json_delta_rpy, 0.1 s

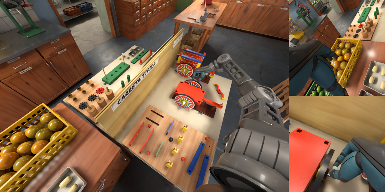R 312 -760 980, -5 25 -97, 99 16 -1, 2, tips 16 35 124, 16 58 126, 7 45 63, -11 44 56. L 420 401 1341, 0 0 -100, -88 47 0, 96, tips 15 12 123, 21 -106 124, 4 -106 125, -13 -107 122. Base. Head -48 55. Camera 209 -54 1603, 39 -43 -81, -74 -67 0

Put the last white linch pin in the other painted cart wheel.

{"right": {"position": {"x": -0.1, "y": -1.0, "z": -0.8}, "grip": 0.00}}
